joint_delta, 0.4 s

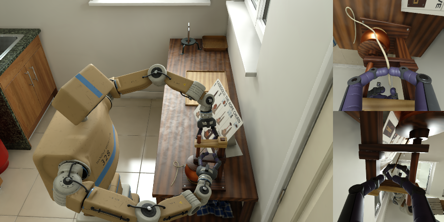R joints 75 15 -98 55 8 36 -11, 567 50 241, 21 97 -9, -98 21 1, 16, tips 0 -17 146, 0 16 147. L joints 111 12 -126 54 -45 47 -18, 559 132 220, 8 -43 -90, 98 19 -1, 0, tips 0 8 130, 0 -7 131. Torso joints 475. Base. Camera 435 -825 1273, -6 75 -65, 100 6 -3

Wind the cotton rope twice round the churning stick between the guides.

R500500500500500500500499t500500500i500501500 L462518549503537465514500t500494496i500509495 B500500500
